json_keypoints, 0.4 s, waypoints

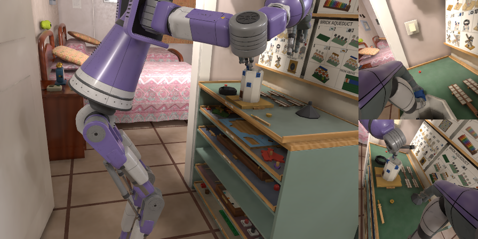R 530 -250 1130, 0 0 -100, 71 71 0, 96, tips 15 -10 124, 23 105 125, 7 105 126, -10 40 66. L 618 173 991, 35 14 -92, 3 -99 -14, 2, tips 15 -35 124, 15 -61 126, 6 -44 67, -10 -41 60. Base. Camera -155 -1138 1235, 28 89 -35, 96 -28 5
{"right": {"points": [529.4, -249.9, 1249.7, 488.8, -291.3, 1129.7, 570.6, -209.1, 1129.7], "thumb": [14.6, -10.3, 123.6], "index": [23.5, 104.5, 124.7], "middle": [6.8, 104.9, 125.6], "ring": [-9.8, 40.3, 66.3]}, "left": {"points": [575.8, 155.7, 1101.6, 618.6, 161.9, 989.1, 618.1, 184.0, 992.3], "thumb": [15.2, -35.5, 123.9], "index": [15.3, -61.4, 125.7], "middle": [6.3, -44.2, 67.3], "ring": [-10.1, -41.1, 59.7]}, "base": [0.0, 0.0, 0.000]}

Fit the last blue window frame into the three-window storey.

{"right": {"points": [529.7, -249.9, 1249.9, 488.7, -291.5, 1130.1, 570.4, -209.1, 1129.7], "thumb": [14.6, -9.9, 123.9], "index": [24.4, 105.2, 125.0], "middle": [6.7, 104.5, 125.7]}, "left": {"points": [574.7, 156.9, 1084.6, 618.9, 163.5, 972.8, 618.1, 183.5, 975.5], "thumb": [16.6, -41.5, 122.5], "index": [16.3, -55.8, 124.4], "middle": [6.3, -44.4, 66.9], "ring": [-10.1, -41.1, 59.8]}, "base": [0.7, 0.5, 0.000]}
